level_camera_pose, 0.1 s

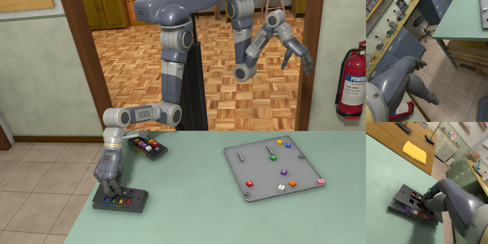R -301 720 716, -1 99 -11, -28 -11 -95, 0, tips 13 48 122, 23 47 124, 6 54 125, -11 43 56, -22 41 51. L 419 637 1274, 0 100 0, -73 0 69, 96, tips 15 12 123, 21 -106 124, 4 -106 125, -13 -107 122, -28 -104 102. Base. Camera 775, -7 55 83, 99 12 0
R425680429499599489472489405000t500500500i500500500m500500500r500500500l500500500 L605659569500600500427500569096t500500500i500500500m500500500r500500500l500500500 B500500500

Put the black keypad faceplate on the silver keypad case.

R425681429499599490472490405000t503502500i500499500m500496498r500499503l501499503 L605659568
